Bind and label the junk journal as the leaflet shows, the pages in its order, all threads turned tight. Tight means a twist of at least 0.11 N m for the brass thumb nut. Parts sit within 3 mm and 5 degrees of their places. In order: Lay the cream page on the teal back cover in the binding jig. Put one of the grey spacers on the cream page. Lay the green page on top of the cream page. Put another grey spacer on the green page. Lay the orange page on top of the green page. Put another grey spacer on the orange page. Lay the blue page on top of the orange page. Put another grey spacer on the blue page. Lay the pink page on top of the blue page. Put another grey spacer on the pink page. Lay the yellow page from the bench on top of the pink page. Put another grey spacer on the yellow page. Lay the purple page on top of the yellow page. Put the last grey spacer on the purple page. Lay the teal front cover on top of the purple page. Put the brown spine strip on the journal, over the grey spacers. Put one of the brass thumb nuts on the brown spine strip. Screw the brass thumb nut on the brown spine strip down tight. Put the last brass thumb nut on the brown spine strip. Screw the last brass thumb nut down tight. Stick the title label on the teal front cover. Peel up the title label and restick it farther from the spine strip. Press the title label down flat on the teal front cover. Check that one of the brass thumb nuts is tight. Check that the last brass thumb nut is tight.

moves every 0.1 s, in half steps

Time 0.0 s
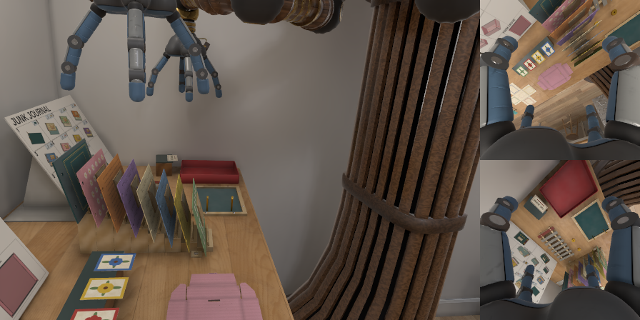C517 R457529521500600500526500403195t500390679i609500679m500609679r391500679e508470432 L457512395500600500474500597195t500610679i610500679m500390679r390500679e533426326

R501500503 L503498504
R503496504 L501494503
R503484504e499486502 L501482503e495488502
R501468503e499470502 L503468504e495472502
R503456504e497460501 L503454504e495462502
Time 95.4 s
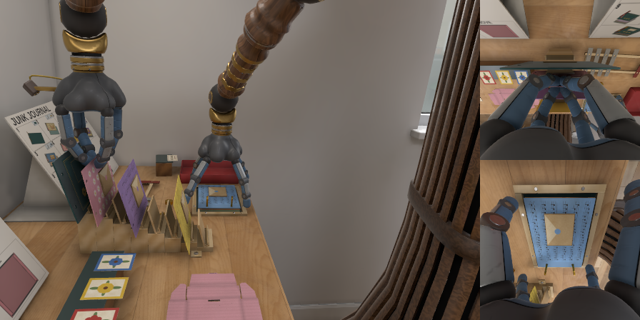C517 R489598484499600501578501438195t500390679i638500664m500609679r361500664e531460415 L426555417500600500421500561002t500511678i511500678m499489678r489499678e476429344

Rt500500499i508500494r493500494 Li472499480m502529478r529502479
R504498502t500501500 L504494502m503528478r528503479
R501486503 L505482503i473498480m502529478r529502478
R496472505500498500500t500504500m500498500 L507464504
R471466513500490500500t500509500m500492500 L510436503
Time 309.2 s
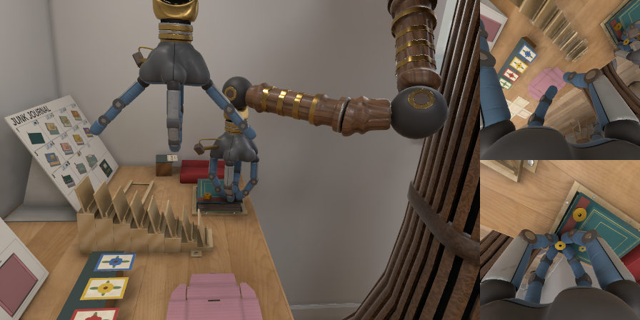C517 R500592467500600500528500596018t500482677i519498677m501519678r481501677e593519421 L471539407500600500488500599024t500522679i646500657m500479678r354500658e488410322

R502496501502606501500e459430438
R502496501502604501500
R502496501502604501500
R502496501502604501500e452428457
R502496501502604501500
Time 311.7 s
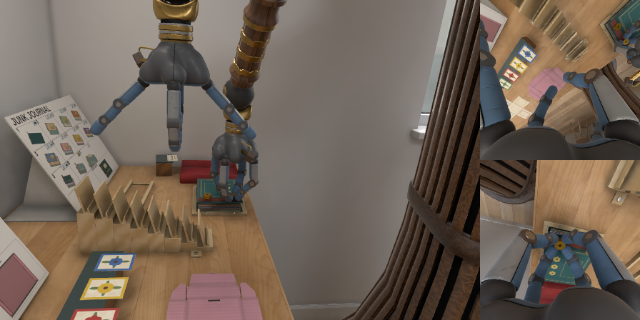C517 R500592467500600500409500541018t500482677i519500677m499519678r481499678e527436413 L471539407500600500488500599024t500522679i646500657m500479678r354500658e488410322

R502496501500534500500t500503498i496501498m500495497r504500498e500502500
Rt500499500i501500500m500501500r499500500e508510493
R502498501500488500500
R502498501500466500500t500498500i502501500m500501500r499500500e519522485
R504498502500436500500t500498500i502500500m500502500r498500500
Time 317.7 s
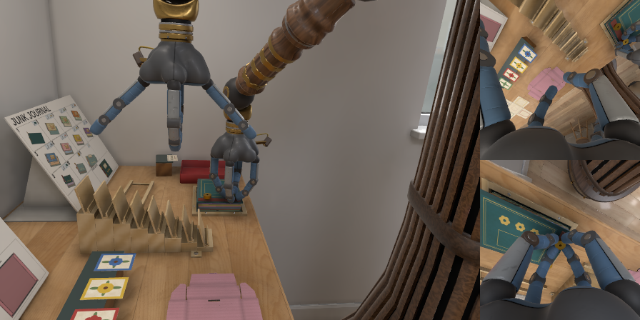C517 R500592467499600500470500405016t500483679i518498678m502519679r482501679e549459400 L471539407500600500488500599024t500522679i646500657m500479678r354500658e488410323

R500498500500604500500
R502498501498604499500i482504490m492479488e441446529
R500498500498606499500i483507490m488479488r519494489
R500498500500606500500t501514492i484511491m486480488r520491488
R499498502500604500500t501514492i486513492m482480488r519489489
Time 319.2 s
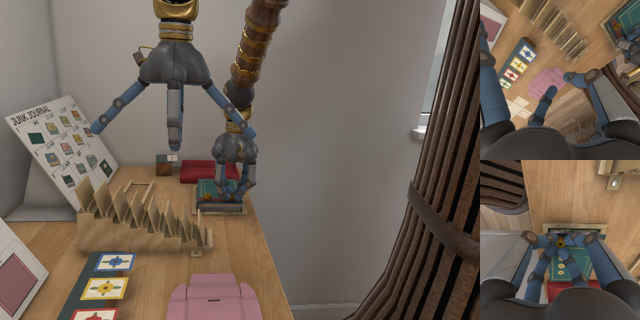C517 R500592468500600501420499560013t500481679i519506678m491514677r485493677e529438412 L471539407500600500488500599024t500522679i646500657m500479678r354500658e488410322

hold
Rt500512494i486495493m507493497r509502495
Rt500504498i496498498m502498499r503500498
Rt500499500i500501500m500501500r500499500
Rt500499500i501500500r499499500
Rt500498500i502499500m501502500r499499500
Rt500498499i503499500m501502500r498499499
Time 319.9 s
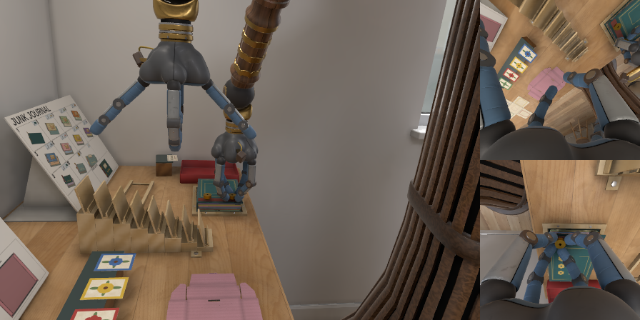C517 R500592467500600501420499560016t500479680i520506679m490515677r482493678e529438412 L471539407500600500488500599024t500522679i646500657m500479678r354500658e488410322

Rt500494499i506498500m504508500r494501499
Rt500493499i507497500m505512501r490504500
Rt500495500i505496500m509513501r490506501
Rm506506501r495505501
R503498504i501498500r499503501
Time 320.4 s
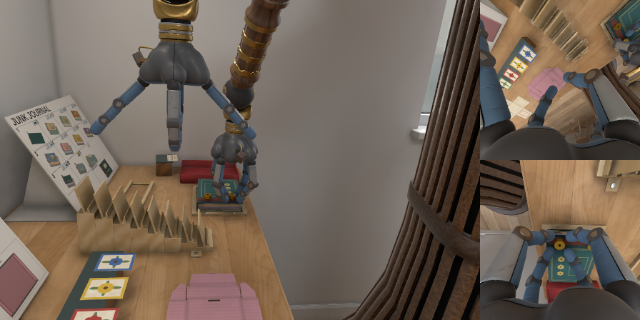C517 R500592467500600500420500560037t500472679i528502679m498529678r472499678e529438412 L471539407500600500488500599024t500522679i646500657m500479678r354500658e488410322

R503492504m501499501e504500495
R502486501i500499500e511506492
R502484501e516502486
R504484502e514508489
R504488502m501500500e514510489
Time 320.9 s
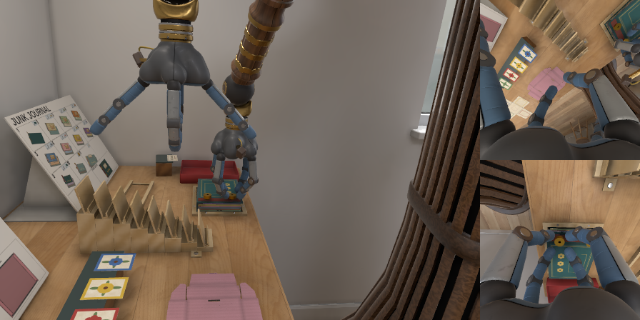C517 R500589467500600500420500560037t500472679i528500679m499528679r472500679e532438409 L471539407500600500488500599024t500522679i646500657m500479678r354500658e488410322

Re511510492
hold
hold
hold
hold
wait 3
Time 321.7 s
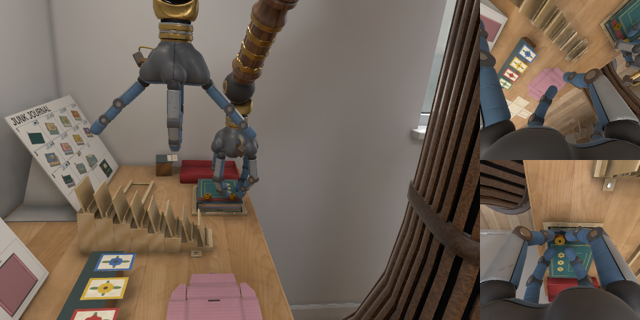C517 R500588467500600500420500560037t500472679i528500679m500528679r472500679e534439407 L471539407500600500488500599024t500522679i646500657m500479678r354500658e488410323

R504506502500484500500e520532487
R502512501500470500500e542560474
R504514502500464500500e539562479
R504514502500464500500e537560484
R503510504500464500500e541560484
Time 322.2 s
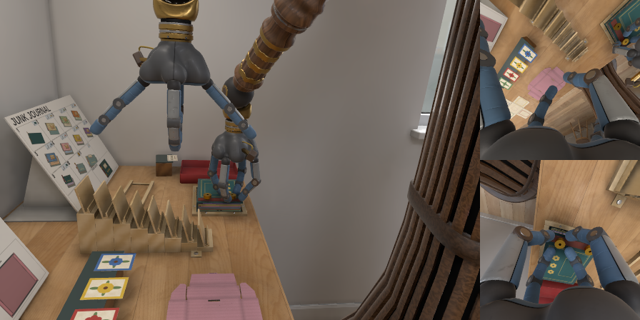C517 R500592467500600501406500534037t500472679i528500679m500528679r472500679e543452402 L471539407500600500488500599024t500522679i646500657m500479678r354500658e488410322

R501506503499458502500e537550487
R502502501499436502500
R504502502500414500500e543554490
R502500501500410500500
R503500499500416500500t500504500i498500500m500497500r503500500e542554496
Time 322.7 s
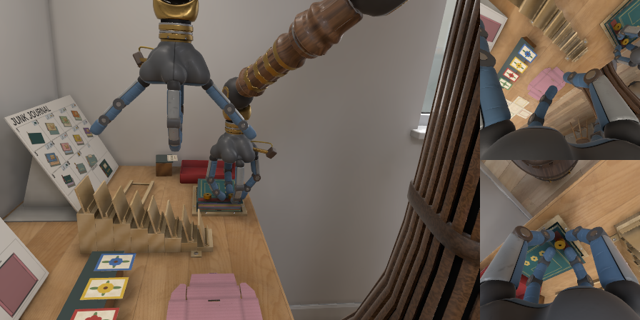C517 R500592467500600501406500466036t500472679i528500679m500528679r472500679e555466399 L471539407500600500488500599024t500522679i646500657m500479678r354500658e488410323

R502500501500432500500t500509500i492500500m500491500r508500500
R502500501500452500500t500513500i488500500m500488500r512500500
R503500504497474501500t500502499i491500500m500495500r508500500
R502500501497490501500t500505495i496500496m500496496r504500496
Rt500509493i492500492m500490492r510500492
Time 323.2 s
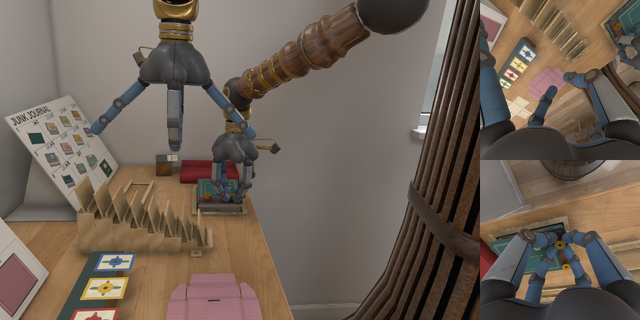C517 R500592467500600500422500438019t500480678i519500678m500519678r481499678e561473399 L471539407500600500488500599024t500522679i646500657m500479678r354500658e488410323

R502500501500504500500t500511493i486500489m500485489r515501489e502504501
R502496501500520500500t500509495i488500492m500487492r514501491
R502496501500540500500r513501492
R502496501500560500500r512500493
R502496501500576500500i488502494m498487493r512498493e461454503
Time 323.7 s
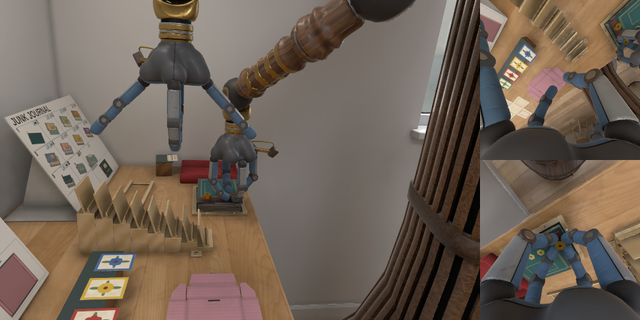C517 R500593467500600500408500462017t500481677i519498676m503518676r482502676e557468399 L471539407500600500488500599024t500522679i646500657m500479678r354500658e488410323

R503496499499582502500i488504494m495487493r512496493
R502496501500582500500
R502496501500582500500i490507494m493488493r513493492e453452515
R502496501500580500500
R503498504500568500500t500509495i491509494m491489493r513489492
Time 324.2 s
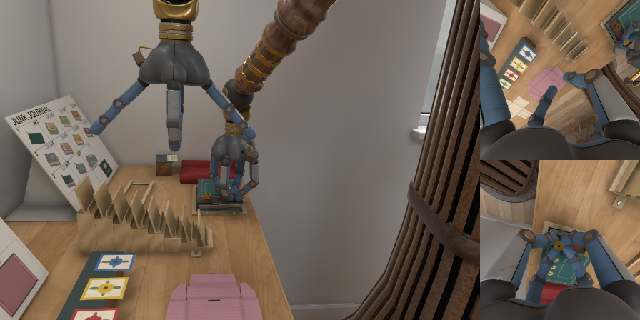C517 R499593467500600500410500543016t500481677i517499675m505517675r481506676e546455401 L471539407500600500488500599024t500522679i646500657m500479678r354500658e488410322

R503498504500550500500i492505495m490490494r514487492
R504496502500530500500e488488505
R502496501500514500500i490506494r512492493
hold
hold
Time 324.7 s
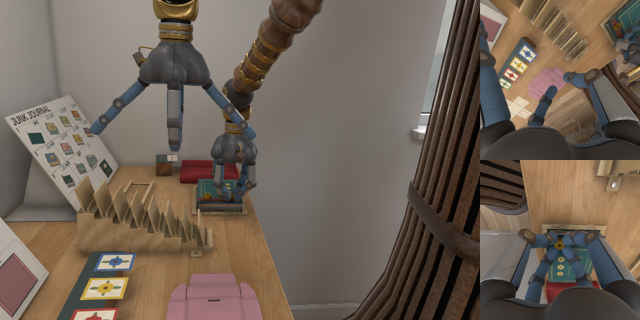C517 R500593467500600500420500560017t500481677i518502675m502518676r481501676e542451403 L471539407500600500488500599024t500522679i646500657m500479678r354500658e488410322

Rt500508496i493503497m496491496r510496495
Rt500503498i498499499m498497498r503498498
Rt500499500i501497500m500501500r499500500
Rt500499500i502498500m499501500r499499500
Rt500498500i502499500m499502500r498499500
R504500502t500498500i503499500m499502500r498499500
R504500502m500502499
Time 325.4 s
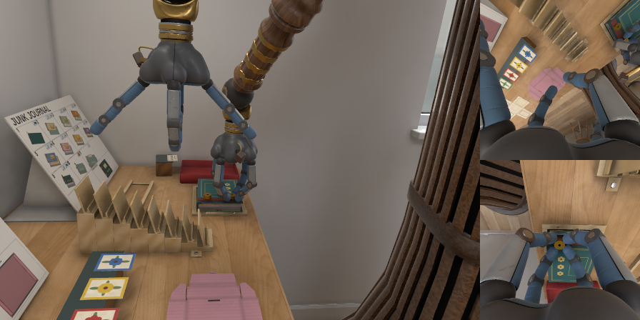C517 R500592467500600500420500560023t500478677i521501676m502520676r479502677e542451403 L471539407500600500488500599024t500522679i646500657m500479678r354500658e488410322

Ri500499500m500502500
Rt500499500r499500500
R502492501t500497501i502500502m499504502r497499501
R502486501t500496501i504500502m498504502r496499501
R504484502i505500502m498504502r496499501
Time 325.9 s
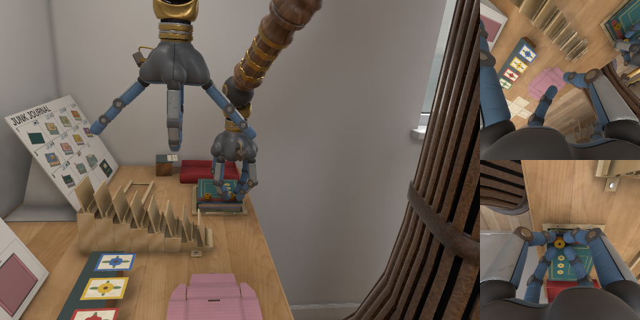C517 R500591467500600500420500560031t500474678i524500677m501525677r475501678e542450403 L471539407500600500488500599024t500522679i646500657m500479678r354500658e488410323

R504484502m499503501r497499501
R502488501i503500501
R502494501m500502501r499500501
hold
hold
Rt500499500
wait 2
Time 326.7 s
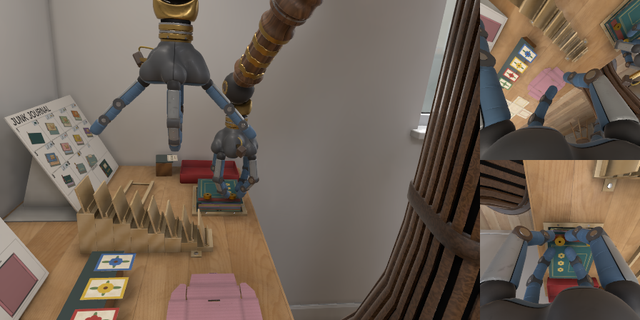C517 R500589467500600500420500560036t500472678i527500678m500528679r472500679e542448402 L471539407500600500488500599024t500522679i646500657m500479678r354500658e488410323

R503486504
R503474504t500497501i504500501m500504500r496500500
R508458515t500491501i509500501m500509500r491500500
R516446532502498501500t500486500i514500500m500514500r486500500 L503500504
R522452551504484502500t500484500i517500500m500517500r483500500 L500504518502500501500
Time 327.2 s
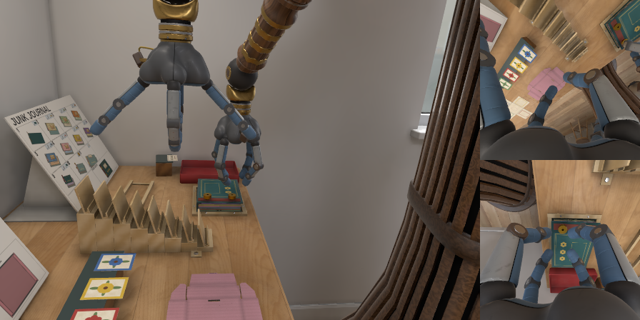C517 R502579472499600501419499558057t500461679i538500679m500538679r462500679e542442402 L471540407500600501488499599024t500522679i646500657m500479678r354500658e488410323

R529466568504466500500t500483500i518500500m500518500r482500500e502520501 L498510537506500501500
R533472578505446498500t500483500i519500500m500519500r481500500e506546501 L493520564512498503500
R534474581505432498500t500483500i519500500m500519500r481500500e511560501 L489530586518498504500
R535474579506426496500t500483500i519500500m500519500r481500500e511566505 L488534599521498503500
R534474577506424496500t500482500i518500500m500518500r482500500e513570506 L487536600520496505500
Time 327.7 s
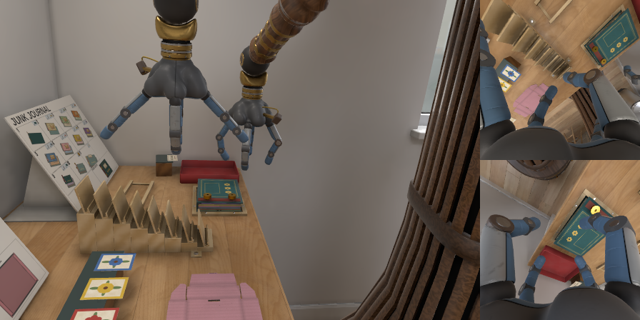C517 R509572491499600505401499511107t500436679i563500679m500563679r437500679e545453402 L468546426498599513486487598024t500522679i646500657m500479678r354500658e482422329

R533474578504424495500t500482500i518500500m500518500r482500500e507576512 L488536601520496505500
R535474579504426495500t500482500i518500500m500518500r482500500e504580520 L488534601522498506500
R535474579504426495500t500483500i518500500m500518500r482500500e503584526 L488534601522498506500
R535474579505424494500t500483500i518500500m500518500r482500500e502586532 L488536601522498504500
R535474579505426494500t500483499i518500499m500518499r482500499e501588538 L487536600522498504500
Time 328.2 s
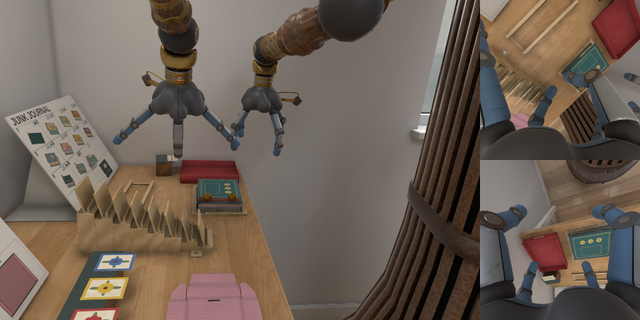C517 R519563514499600509424505436170t500405680i594500680m500594679r406500679e547476407 L463557456494595532484467593024t500522679i646500657m500479678r354500658e476440341

R534476577505426494500t500485499i518500499m500518499r482500499e502590546 L487536600522496506500
R532478571506426492500t500489500e505588549 L488536601523496507500
R528480565506426492500t500494500e509586554 L488536601523496507500
R523482553504426491500t500497500e517582553 L487536600522496506500
R520486541503428490500e520574550 L487536600522498506500
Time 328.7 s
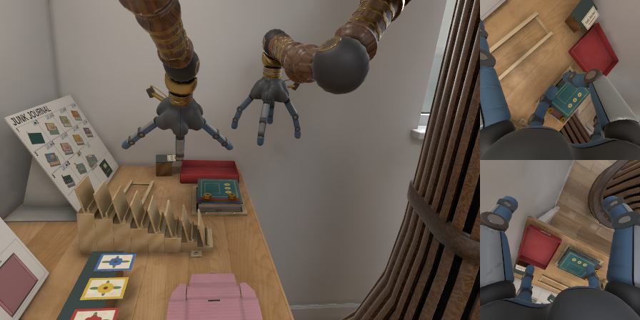C517 R525558530498599513479513403195t500390679i610500678m500610678r390500678e550500420 L459567482490587548483451586024t500522679i646500657m500479678r354500658e475460355

R515490529502442492500e519558538 L488538601522498504500
R509494518502460496500t500501500e515540528 L488538601522496504500
R505498507501480498500 L487536600523496507500
R504500502500494500500 L486536598522496506500
L485538590520496505500
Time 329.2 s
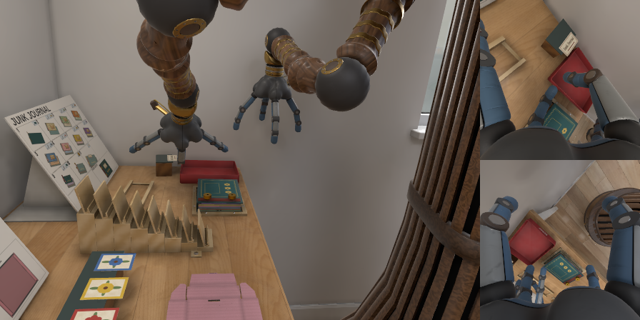C517 R527556534498599514513514402195t500391679i609500678m500610678r390500678e554510426 L455577510487576563483435574024t500522679i646500657m500479678r354500658e479480372

L483544581515496505500
L484544565509498504500e519534574
L484540550e512514571
L486528533503498504500e510508552
L493518519
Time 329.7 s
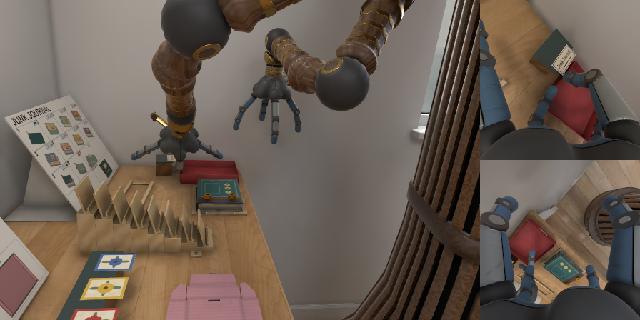C517 R527557535498599514512514402195t500391679i609500678m500610678r390500678e554509426 L450588527484571568484430569024t500522679i646500657m500479678r354500658e483487390

L496508507
L502500501502500501500
hold
hold
hold
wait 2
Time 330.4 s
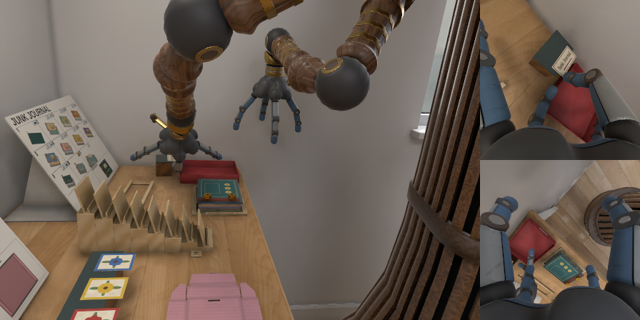C517 R527557534498599514512514402195t500391679i609500678m500610678r390500678e554509426 L449589528484571569484429569024t500522679i646500657m500479678r354500658e484488392

hold
hold
L504498497
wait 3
L501504507
L497508516
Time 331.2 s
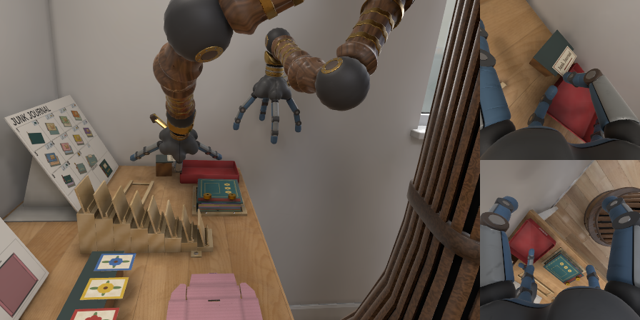C517 R527557534498599514512514402195t500391679i609500678m500610678r390500678e554509426 L449590528484571569484429569024t500522679i646500657m500479678r354500658e484488392

L493506523
L494504526
L497504521
L500502513
L502498505
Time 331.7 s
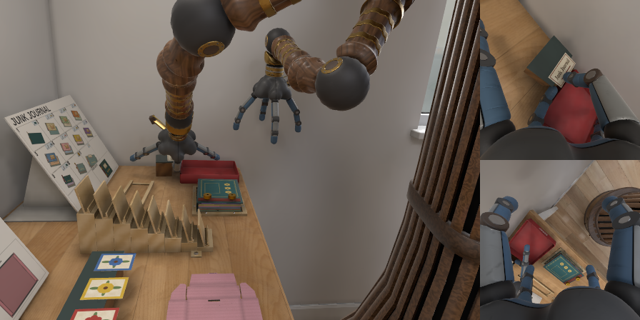C517 R527557535498599514512514402195t500391679i609500678m500610678r390500678e554509426 L447592534484571569484429569024t500522679i646500657m500479678r354500658e485486401

hold
hold
Lt500496500m500501501
Lt500494500m500504501
hold
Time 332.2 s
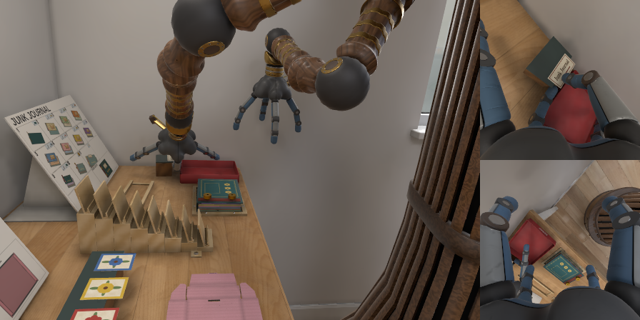C517 R527557534498599514512514402195t500391679i609500678m500610678r390500678e554509426 L447592535484571569484429569018t500518679i646500657m500481679r354500658e485486402

Lt500494500m500506500
Lt500494500m500506500
Lt500494499m500506499
Lt500494499m500507499
Lt500499499m500507499
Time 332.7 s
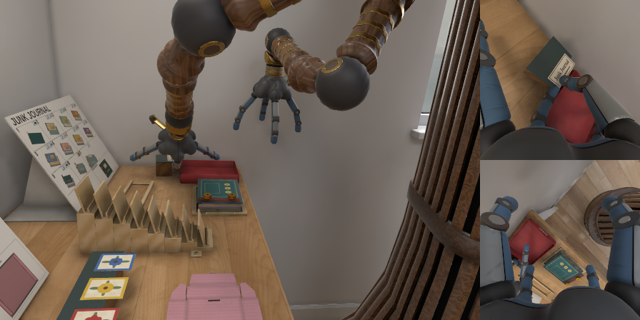C517 R527557534498599514512514402195t500391679i609500678m500610678r390500678e554509426 L447591534484571569484429569006t500511680i646500657m500486680r354500658e485486402

Lt500498499m500503499
Lt500495497i498500502m500507495r501500501
Lt500492496i493500506m500509494r504500504
L503496499i493500506r507500506
Li492500506r508500507
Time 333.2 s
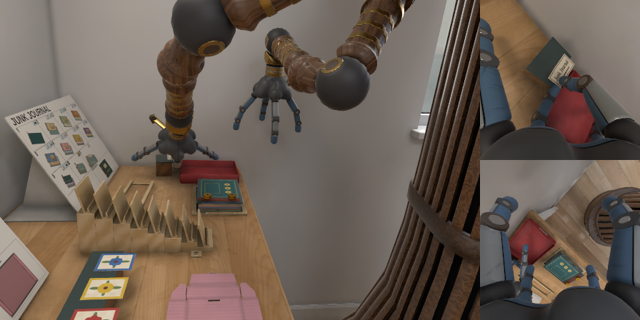C517 R527557535498599514512514402195t500391679i609500678m500610678r390500678e554509426 L447591535484571569484429569001t500510679i640500663m500490678r359500662e485486402

Lt500493496i492500506r508500506
L504498497t500492495i492500506m500508495r508500506
Lt500491495i492500505m500509495r507500505
L504498497i492500505r508500505
L504496497i492500505r507500504
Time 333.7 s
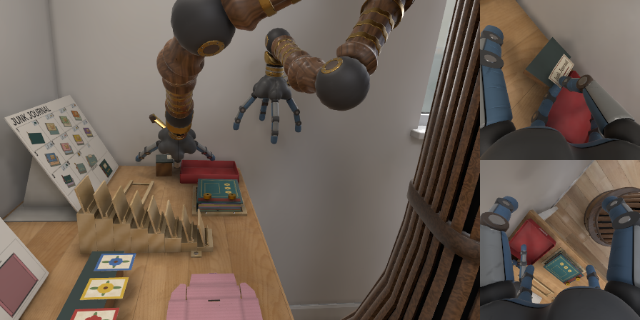C517 R527557535498599514512514402195t500391679i609500678m500610678r390500678e554509426 L447591535484571569484429569000t500510678i628500671m500491677r371500671e485485402

L504496497i492500505r506500504
L502490501i492500504r506500503
L501480507m500507496r505500503
L498474513i496500502
L497472514t500494497i496500502m501504498r503500501
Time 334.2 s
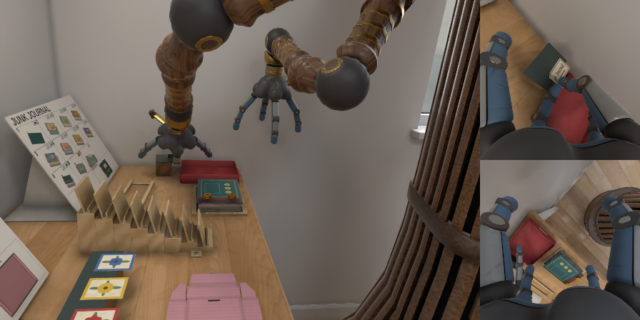C517 R527557534498599514512514402195t500391679i609500678m500610678r390500678e554509426 L446587537484571569484429569000t500508678i618500676m499492677r378500675e484484402

L497470514t500495497m502503499r502500501
L497470514t500494496m502504498r502500501
L499468515t500497498i501500499m501501500r502500500e494474517
L500462513i506500497m501500500r498500499
L511450496i508500496r495500497
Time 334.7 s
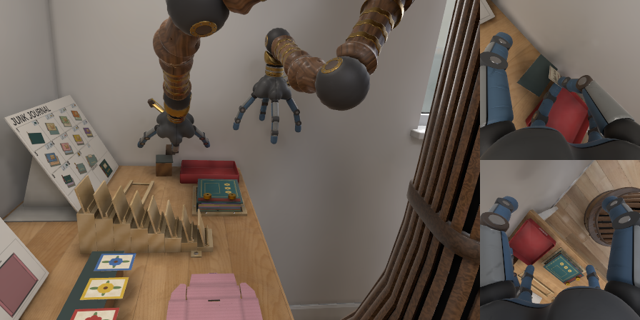C517 R527557535498599514512514402195t500391679i609500678m500610678r390500678e554509426 L444579541484571569484429569000t500508678i618500676m500491678r381500676e482478405

L526444470498502499500i508500496r493500496
R502498496 L546466442498504499500i506500497m500502499r495500497
L561494421496504498500t500497498i502500499m500503498r498500499
L569508413496506498500t500496498i498500501m500505498r502500501
L569508413496506498500t500495497i496500502m500506497r505500503e501516411
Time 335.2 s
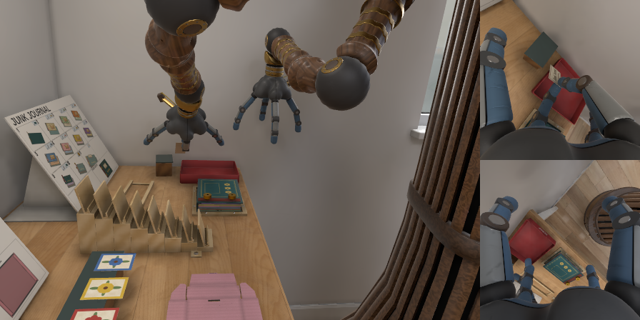C517 R527557534498599514512514402195t500391679i609500678m500610678r390500678e554509426 L458573522486572567486431571000t500508677i624500673m500491678r376500673e479479383

L571510414496506498500i495500503m500507496r507500503e503510417
L571510414495506497500t500494496i494500503m500508495r506500503
L570510416495506497500r505500502
R500500500 L568512415495506497500
R487506498 L568510415496506498500i497500501
